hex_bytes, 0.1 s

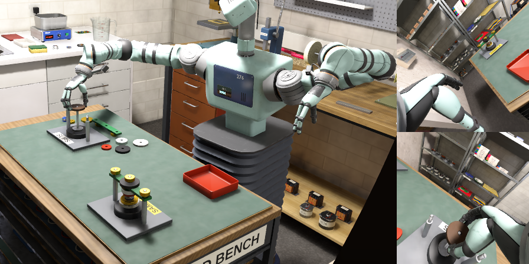R -390 629 1617, 16 97 -20, -74 -1 -67, 48, tips 12 9 104, 20 69 106, 5 70 105. L 333 485 1225, 0 100 0, 65 0 76, 81, tips 13 10 103, 18 -89 104, 3 -90 105. Camera 767, 3 40 92, 100 -7 0

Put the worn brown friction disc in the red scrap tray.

8677F07AC800800800971800800800800800800800800800800800800800800800000800800800800800800800800800
